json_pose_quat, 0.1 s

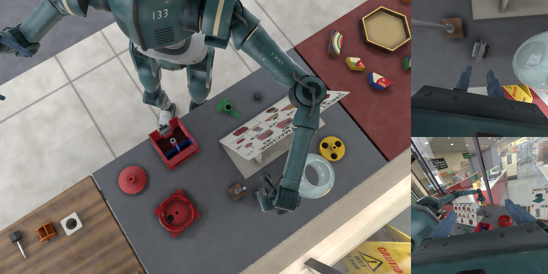R 390 -219 538, 20 98 -7, 98 -21 -8, 110. L 490 524 132, 1 3 -100, -53 85 2, 35. Base. Camera 567 305 1145, -23 -6 -97, -26 97 0
{"right": {"position": [0.390, -0.219, 0.538], "rotation": [0.451, -0.584, -0.440, -0.512], "gripper": 0.110}, "left": {"position": [0.490, 0.524, 0.132], "rotation": [0.009, -0.274, 0.962, 0.013], "gripper": 0.035}, "base": [0.000, 0.000, 0.000]}

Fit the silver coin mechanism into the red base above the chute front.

{"left": {"position": [0.480, 0.519, 0.108], "rotation": [-0.005, -0.253, 0.967, 0.009]}, "base": [0.000, 0.000, 0.001]}
